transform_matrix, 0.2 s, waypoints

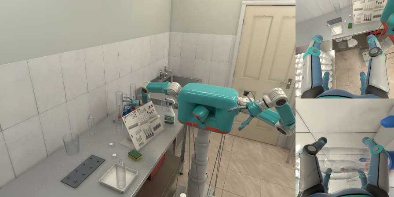R -105 -846 169, 46 -89 0, 63 33 -71, 110, tips 0 -62 123, 61 0 124, 0 62 123, -61 0 123. L 456 227 534, 7 -74 -67, -86 -39 34, 126, tips 0 73 123, 73 0 123, 0 -73 123, -73 0 123. Base. Camera 1529 240 1041, -82 -41 -39, -45 89 1
right matrix: -0.628 0.626 0.462 -0.105 -0.324 0.329 -0.887 -0.846 -0.707 -0.707 -0.004 0.169; gripper: 0.110; thumb: 0.000 -0.062 0.123; index: 0.061 0.000 0.124; middle: 0.000 0.062 0.123; ring: -0.061 0.000 0.123
left matrix: 0.513 -0.855 0.073 0.456 -0.545 -0.390 -0.742 0.227 0.663 0.341 -0.666 0.534; gripper: 0.126; thumb: 0.000 0.073 0.123; index: 0.073 0.000 0.123; middle: 0.000 -0.073 0.123; ring: -0.073 0.000 0.123
base: 0.000 0.000 0.000

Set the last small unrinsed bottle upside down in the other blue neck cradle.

right matrix: -0.629 0.626 0.462 -0.111 -0.324 0.329 -0.887 -0.835 -0.707 -0.707 -0.004 0.169; middle: 0.000 0.062 0.124; ring: -0.062 0.000 0.123
